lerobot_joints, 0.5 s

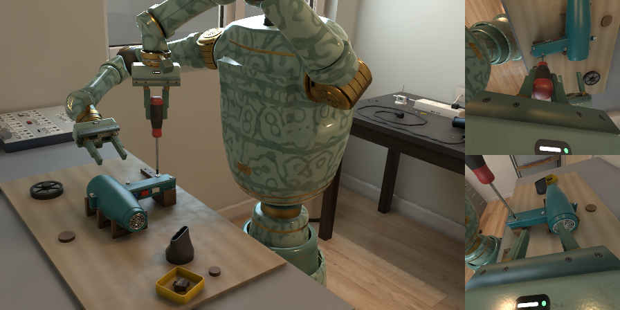R joints 77 61 -87 100 -50 57 -103, 473 -155 119, -2 91 -42, 100 2 1, 56. L joints 147 -5 -119 97 159 -72 161, 388 -64 246, 1 0 -100, 90 -43 1, 29. Torso joints 277. Base. Camera 913 911 586, -57 -73 -37, -80 60 4
{"right_j1.pos": 76.9, "right_j2.pos": 61.0, "right_j3.pos": -86.5, "right_j4.pos": 99.6, "right_j5.pos": -50.1, "right_j6.pos": 56.8, "right_j7.pos": -103.4, "right_grip.pos": 51, "left_j1.pos": 147.1, "left_j2.pos": -5.1, "left_j3.pos": -118.9, "left_j4.pos": 97.2, "left_j5.pos": 159.3, "left_j6.pos": -72.3, "left_j7.pos": 160.8, "left_grip.pos": 26, "t1.pos": 276.5, "forward.pos": 0.0, "left.pos": 0.0, "turn_left.pos": 0.0}

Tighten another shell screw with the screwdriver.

{"right_j1.pos": 76.8, "right_j2.pos": 60.9, "right_j3.pos": -86.5, "right_j4.pos": 99.5, "right_j5.pos": -50.0, "right_j6.pos": 56.9, "right_j7.pos": -103.5, "right_grip.pos": 51, "left_j1.pos": 148.0, "left_j2.pos": -6.2, "left_j3.pos": -120.9, "left_j4.pos": 97.6, "left_j5.pos": 160.0, "left_j6.pos": -69.7, "left_j7.pos": 168.5, "left_grip.pos": 1, "t1.pos": 276.9, "forward.pos": 0.0, "left.pos": 0.1, "turn_left.pos": 0.0}
